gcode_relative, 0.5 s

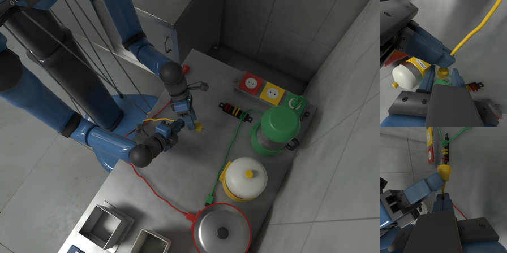R 448 1 142, 11 85 -52, 19 -53 -83, 5. L 484 27 145, 47 -26 -84, -40 79 -47, 42. Base. Camera 701 -285 1174, -20 27 -94, 86 51 -4

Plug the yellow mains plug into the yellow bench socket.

T1 G91 G1 X0.0 Y0.0 Z0.0 A0.0 B0.0 C0.0 S20.4
T2 G91 G1 X5.8 Y-2.7 Z-11.2 A0.0 B0.0 C0.0 S9.5
